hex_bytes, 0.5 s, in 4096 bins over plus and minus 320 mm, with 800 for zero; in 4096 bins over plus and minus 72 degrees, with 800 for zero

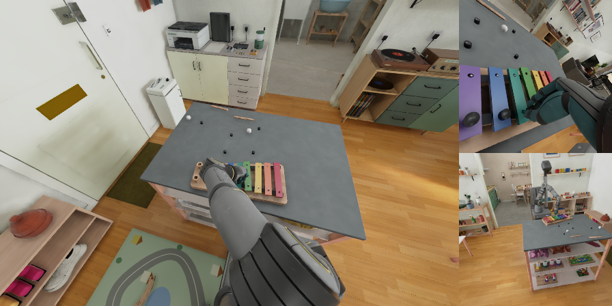R 28 575 300, 0 100 0, 85 0 53, 8, tips 12 28 104, 18 46 106, 3 49 105. Base. Head 15 52. Camera 664, -1 79 61, 100 1 0

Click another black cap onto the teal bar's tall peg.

80780282F80280180EFFF8008008008007F67FE800800800800800800800800
